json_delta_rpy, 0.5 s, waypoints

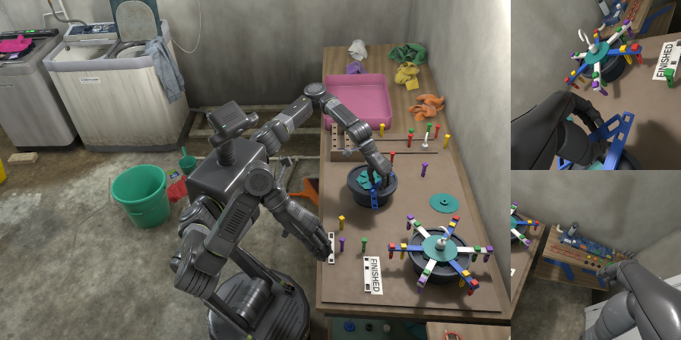R 432 -259 501, 0 0 -100, 100 0 0, 96, tips 15 -12 123, 21 106 124, 4 106 125, -13 107 122, -28 104 102. L 444 328 181, 0 -1 -100, -96 27 0, 16, tips 15 -30 124, 23 -62 125, 6 -61 125, -10 -42 56, -22 -41 51. Base. Camera 749 -856 1352, -44 61 -66, 86 50 -12

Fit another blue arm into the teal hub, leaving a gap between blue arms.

{"right": {"position": {"x": -0.1, "y": 0.6, "z": 0.1}, "rotation": {"roll": 0.0, "pitch": 0.1, "yaw": 0.0}}, "left": {"position": {"x": -9.9, "y": 142.9, "z": -4.3}, "rotation": {"roll": 0.7, "pitch": 0.0, "yaw": -19.4}, "grip": 0.02, "thumb": {"thumb_x": 1.2, "thumb_y": -19.9, "thumb_z": -6.9}, "index": {"index_x": -0.7, "index_y": 9.1, "index_z": -3.1}, "middle": {"middle_x": -0.6, "middle_y": 11.0, "middle_z": -4.7}, "ring": {"ring_x": -0.2, "ring_y": -0.2, "ring_z": -0.2}, "little": {"little_x": 0.2, "little_y": -0.5, "little_z": -0.1}}, "base": {"forward": 0.0, "left": 0.1, "turn_left": 0.0}}
